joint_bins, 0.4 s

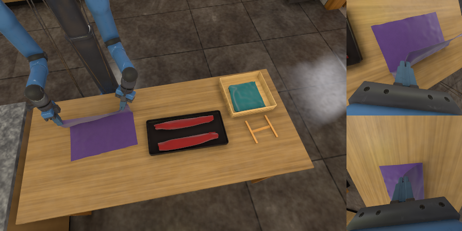R joints -12 -8 119 -2 -96 -83, 428 -151 143, 27 3 -96, -96 -8 -27, 2. L joints 15 -12 119 28 -96 143, 404 195 140, 27 -41 -87, -49 -83 24, 2. Torso joints 799. Base. Camera 991 387 1121, -44 7 -90, 20 98 -2

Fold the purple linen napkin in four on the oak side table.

132 154 97 130 129 124 0 126 150 101 131 133 144 5 128 128 128 128
